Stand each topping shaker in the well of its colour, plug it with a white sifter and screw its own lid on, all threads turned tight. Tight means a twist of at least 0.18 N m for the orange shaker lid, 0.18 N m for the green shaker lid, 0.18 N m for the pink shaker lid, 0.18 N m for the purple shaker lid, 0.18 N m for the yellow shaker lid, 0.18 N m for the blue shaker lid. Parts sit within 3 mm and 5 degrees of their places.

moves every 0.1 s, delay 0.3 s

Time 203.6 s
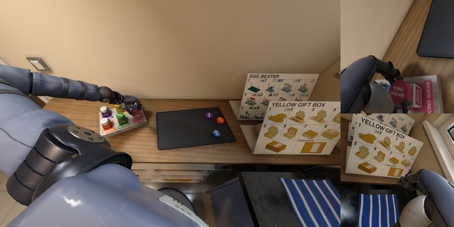C550 R626561248500600500555500584096t515488623i521606624m504606625r487607622l472604602e611534150 L446629367500600500436500423037t516479624i524428625m506427625r490457556l478458551e386529306 E534550

L499500500500510500500
L499500500500510500500
L500500499500510500500
L500500499500510500500
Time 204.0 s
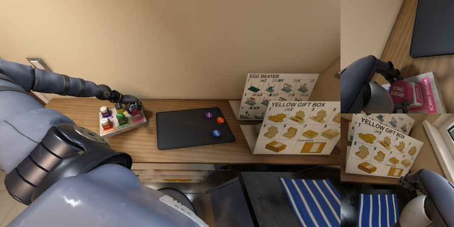C550 R626562248500600500555500584096t515488623i521606624m504606625r487607622l472604602e610534150 L445629367500600500424500435037t516479624i524428625m506427625r490457556l478458551e387528308 E534550

L500500499500510500500
L499500500500510501500
L499500500500510501500
L499500500500512500500
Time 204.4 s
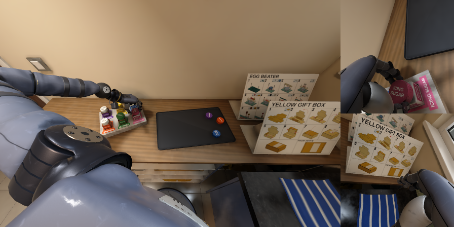C550 R626561248500600500555500584096t515488623i521606624m504606625r487607622l472604602e611534150 L446629367500600500415500447037t516479624i524428625m506427625r490457556l478458551e385533306 E534550

L499500500499525500500
L499500500499540500500
L500501500500549500500
L499500500500550500500
